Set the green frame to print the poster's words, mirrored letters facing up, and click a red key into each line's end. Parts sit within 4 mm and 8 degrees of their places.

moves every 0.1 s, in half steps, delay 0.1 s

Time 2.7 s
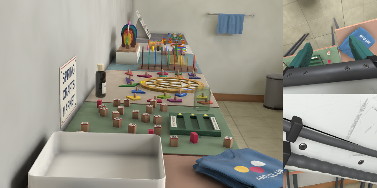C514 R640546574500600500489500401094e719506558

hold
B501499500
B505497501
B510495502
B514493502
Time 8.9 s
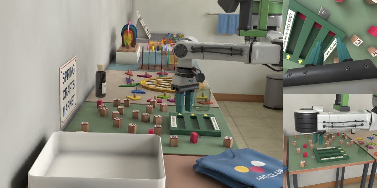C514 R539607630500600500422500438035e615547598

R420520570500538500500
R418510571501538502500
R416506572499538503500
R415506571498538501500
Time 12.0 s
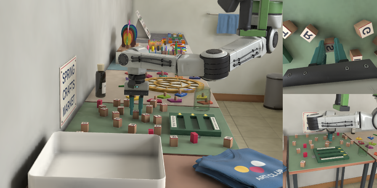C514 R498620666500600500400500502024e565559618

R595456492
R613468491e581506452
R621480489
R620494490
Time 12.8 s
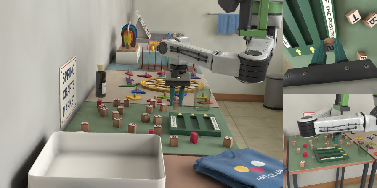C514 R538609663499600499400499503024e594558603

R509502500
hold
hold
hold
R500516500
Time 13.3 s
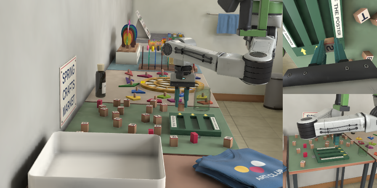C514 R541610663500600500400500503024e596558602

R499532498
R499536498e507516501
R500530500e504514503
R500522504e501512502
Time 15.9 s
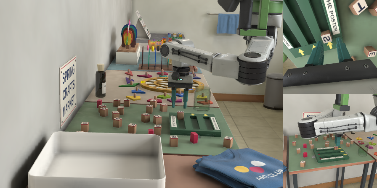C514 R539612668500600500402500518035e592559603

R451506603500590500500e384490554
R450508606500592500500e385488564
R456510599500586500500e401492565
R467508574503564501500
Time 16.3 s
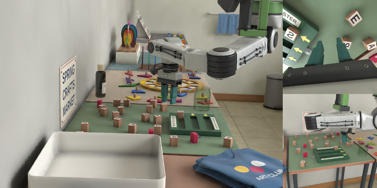C514 R529613689500600499431501572035e569557614

R480506547503540501500
R491502521501518502500
R498500508500506500500
hold
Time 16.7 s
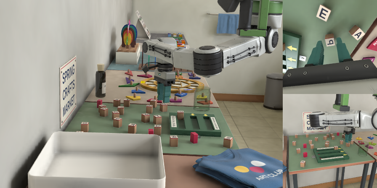C514 R525614698500600500452500588035e559557622

hold
R499500498
R499508498
R500524500
R500532500
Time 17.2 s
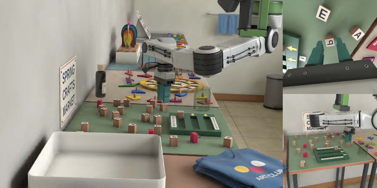C514 R525615698500600500452500588035e559558623

R500528500
R502518499500500500465
R502510499
hold
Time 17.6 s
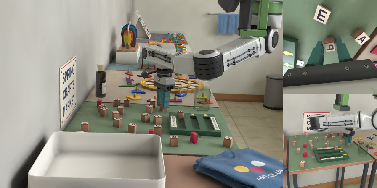C514 R525621698500600500452500588035e559561623

hold
hold
hold
hold
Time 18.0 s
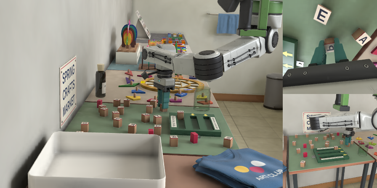C514 R525621698500600500452500588024e559561623

hold
R506474486500490500500
R512450468500476500500
R523444438498454501500e550470453
R534454411500436500500e581474436
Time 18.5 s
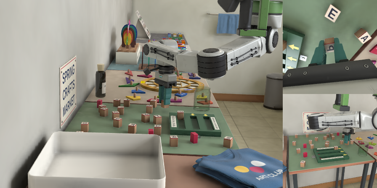C514 R527615693500600500442500581024e562559620

R541466391500422500500
R544478388500418500500
R541492391500420500500
R539504399499428498500
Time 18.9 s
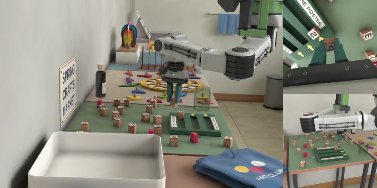C514 R536608671499600501407499537024e583556606

R530510425499446498500e579504478
R518508454499466498500e548502488
R506504478500484500500e522498495
Re506500499
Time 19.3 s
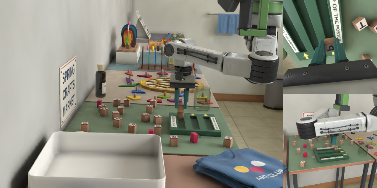C514 R541610657500600500400500503024e601557601

hold
hold
R500516500
R502532499
R502536499
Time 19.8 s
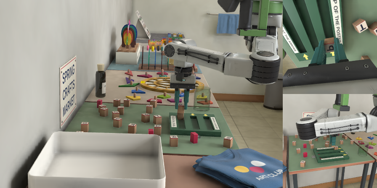C514 R541611656500600500400500502024e602558601

R500530500
R500524504
R500516504
R500508504
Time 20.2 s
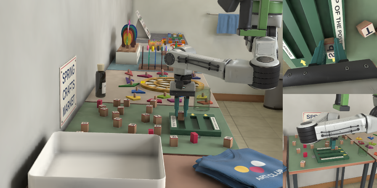C514 R541618657500600501400500502024e603562601

hold
hold
hold
R500500500500500500511
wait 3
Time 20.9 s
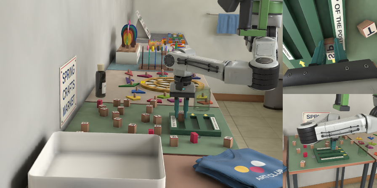C514 R541619657500600500400500502024e602563601

hold
hold
hold
hold
R500480500
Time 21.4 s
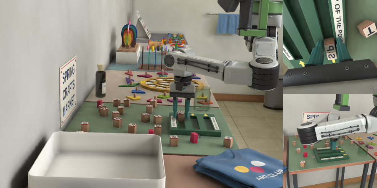C514 R541619657500600500400500502035e602563601

R500464500
R500464500
R498474501500498500500
R485484501500490500500
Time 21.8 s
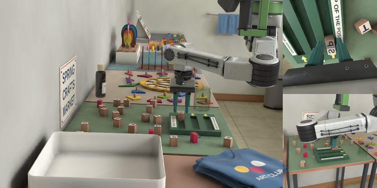C514 R541613657500600500400500502035e602560601

R462494500500480500500
R426502501500464500500e439498517
R394506502500448500500e415498528
R381508503498438501500e406504537
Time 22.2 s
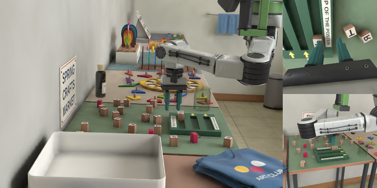C514 R530612657500600500402500482035e595559603

R386510503498440501500e413508540
R412508502500454500500e436504532
R444506501500470500500e460500522
R473504501499486503500
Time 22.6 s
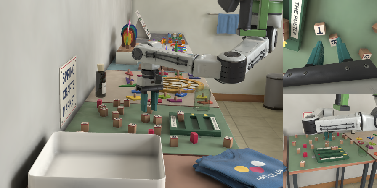C514 R509614658501600500415501447035e577560610

R492502502499496503500
R500500500
hold
hold
R500514500
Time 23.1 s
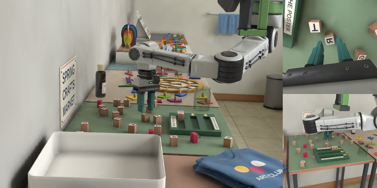C514 R506614658500600500417500444035e575560611

R500528500
R500532500
R500524500
R500514500
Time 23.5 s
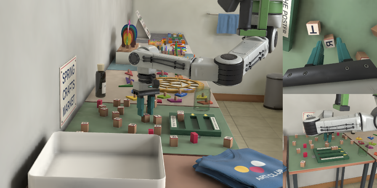C514 R506619658500600500417500444035e575563612

hold
hold
R500498500500500500465
R500500500
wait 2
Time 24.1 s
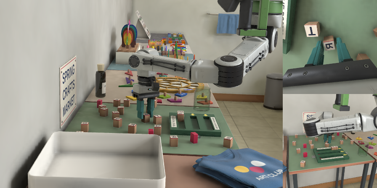C514 R506621658500600500417500444035e575564612

hold
hold
hold
hold
R503474501500496500500
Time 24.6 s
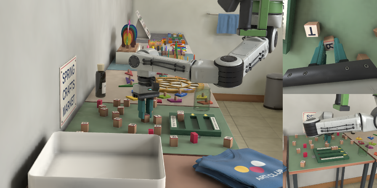C514 R506621658500600500417500444024e575564612

R506450499500490500500
R514444497500470500500e508474489
R525456496500448500500e516482487
R536464492500426500500e525490484
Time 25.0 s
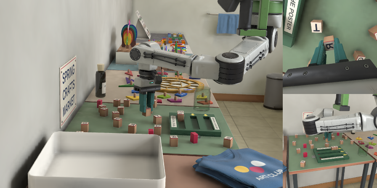C514 R508613657500600500423500436024e576560611

R543474491502410499500e533506485
R547486491502402499500e537512485
R547494491500400500500e538492482
R549498490499400498500e539482479
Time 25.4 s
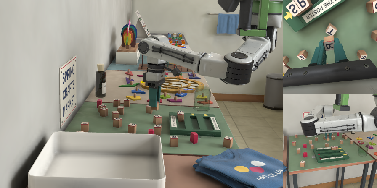C514 R516608656499600500475500403024e583561607

R549498490502400499500e542500484
R547500491502398499500e543512486
R547500491500398500500e543490483
R547504491500400500500e545484483
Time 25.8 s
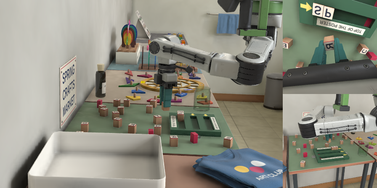C514 R526607654500600500546500411024e592560604

R547506491500400500500e545500487
R544508490502404499500
R541508492502414499500
R530506493500436500500
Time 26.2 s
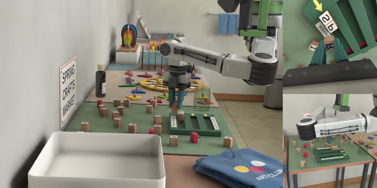C514 R536609651500600500593500464024e601560601

R519506497499458498500
R508502498499480498500
R503500501500494500500
hold
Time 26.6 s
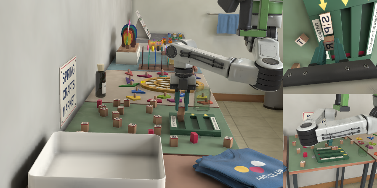C514 R541610650500600500600500497024e605563601

R500500500
hold
R500508500
R500524500
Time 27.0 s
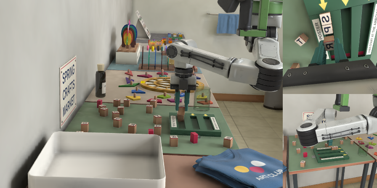C514 R541610650500600500600500498024e606563601

R500534500e506514503
R500534500e506514503
R501526502e504512503
R500520504e501510502
